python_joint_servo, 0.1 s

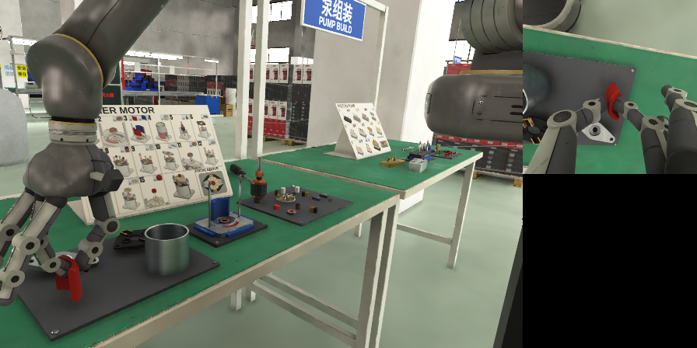R joints -32 61 -2 79 -2 44 -64, 615 357 66, 1 9 -100, 23 97 9, 4, tips 0 -15 175, 30 95 176, 0 12 178, -30 99 175. Torso joints 879. Base. Camera 184 688 328, 37 -90 -24, -92 -39 5
arm.servo_j([-0.565, 1.060, -0.034, 1.372, -0.039, 0.763, -1.115])
arm.gripper.move(0.004)
arm.move_thumb(0.000, -0.015, 0.175)
arm.move_index(0.030, 0.095, 0.176)
arm.move_middle(0.000, 0.012, 0.178)
arm.move_ring(-0.030, 0.099, 0.175)
torso.move(0.879)
base.move(0.000, 0.000, 0.000)

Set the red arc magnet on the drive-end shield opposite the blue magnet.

arm.servo_j([-0.591, 0.983, -0.079, 1.429, -0.015, 0.786, -1.039])
arm.gripper.move(0.000)
arm.move_thumb(0.000, -0.001, 0.169)
arm.move_index(0.030, 0.094, 0.177)
arm.move_middle(0.000, -0.009, 0.168)
arm.move_ring(-0.030, 0.098, 0.175)
